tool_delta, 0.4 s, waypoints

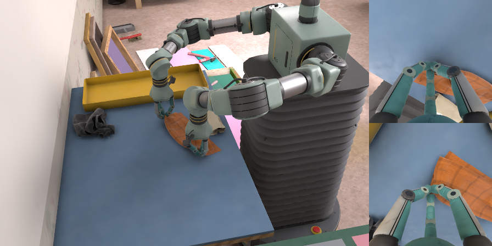R -136 930 1238, 0 100 0, 51 0 -86, 0, tips 0 -5 147, 6 4 147, -10 6 148. L 6 929 998, 0 100 0, -100 0 -1, 0, tips 0 6 147, 5 -3 148, -9 -6 147. Base. Camera 961, -3 62 78, 100 5 0

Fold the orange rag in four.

R491500479500500500512t500517489i481489486m523487485 L504508480500500500513t500482489i478513484m520512486 B500500500
